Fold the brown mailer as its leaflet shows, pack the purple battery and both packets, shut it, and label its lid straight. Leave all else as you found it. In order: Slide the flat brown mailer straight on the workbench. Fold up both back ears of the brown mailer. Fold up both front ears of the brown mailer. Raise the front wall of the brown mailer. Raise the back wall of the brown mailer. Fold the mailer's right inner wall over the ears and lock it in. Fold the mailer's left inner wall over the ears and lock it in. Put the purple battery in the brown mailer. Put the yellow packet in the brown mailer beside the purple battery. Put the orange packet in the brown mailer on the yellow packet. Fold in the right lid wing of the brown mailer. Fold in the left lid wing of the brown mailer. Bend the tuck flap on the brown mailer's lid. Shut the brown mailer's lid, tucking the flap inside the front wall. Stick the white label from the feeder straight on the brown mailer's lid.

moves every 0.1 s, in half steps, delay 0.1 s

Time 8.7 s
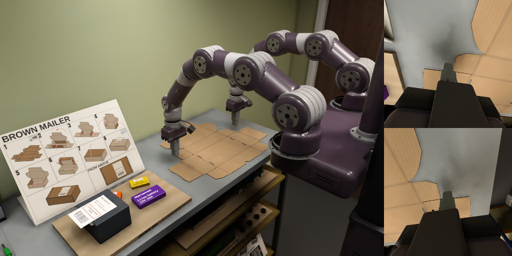C527 R548661574500600500573500569000e584556539 L478661510500600500572500569000e513556474

hold
hold
R492516497 L502516502
R484532494 L502532504
R486534495 L500534504
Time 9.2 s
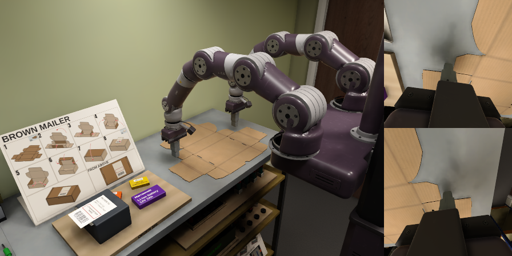C527 R546665574500600500572500569000e582559539 L478665511500600500572500569000e512559475

R494524495 L500522502
R500510498 L502510498
R502502496
R502502498
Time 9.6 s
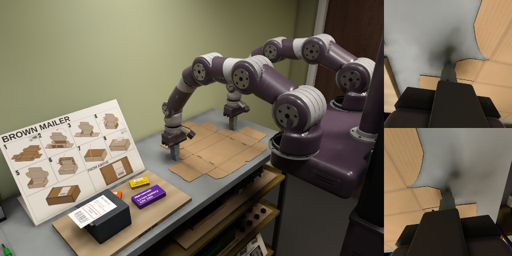C527 R545668574500600500573500569000e582562539 L477667511500600500572500569000e512561475

hold
L504502500
R497500494 L510500505
R493498489 L513498507
R493498489 L509498507
